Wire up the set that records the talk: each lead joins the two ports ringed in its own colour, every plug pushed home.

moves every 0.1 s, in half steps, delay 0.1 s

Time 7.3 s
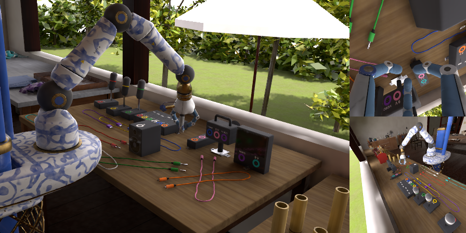C518 R520625588503595531531470590027t500478633i519511633m481511633e457514549

R538524473520554516500
R539526475519552519500e536526483
R540530474519550519500e539532484
R542534473520550521500
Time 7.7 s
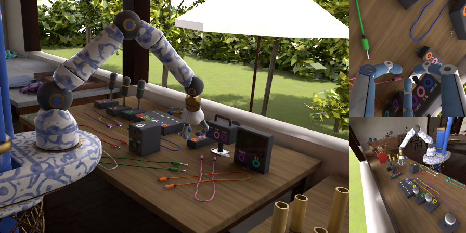C518 R529631583505590543568466564027t500478633i519511633m481511633e466520545

R539538475519546519500
R532542479517540518500
R526544484513530516500
R520544487510522510500
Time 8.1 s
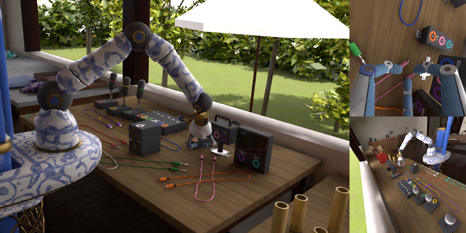C518 R536640578506585552589471536027t500478633i519511633m481511633e475530541

R511542492506512506500
R505534497
R502520499
hold
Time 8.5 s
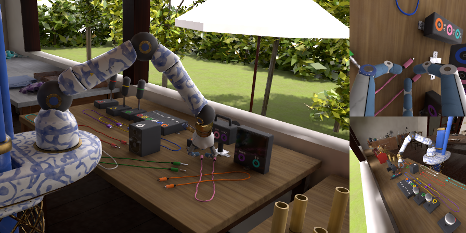C518 R538647577506584554591473531027t500478633i519511633m481511633e479535539

hold
R500500500
hold
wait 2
R500510509499498498500
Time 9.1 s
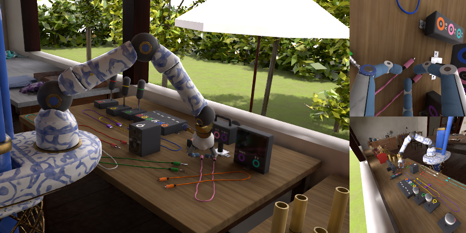C518 R538647577507584554591473531027t500478633i519511633m481511633e479535539

R500522518499494498500
R501524515
R500522509502498499500
R500518504502498499500
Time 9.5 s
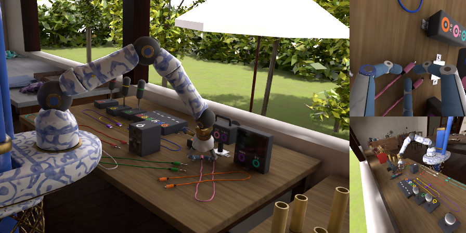C518 R538652580506584554590472533027t500478633i519511633m481511633e481539540

R500516500
R500510500
R500510500
hold
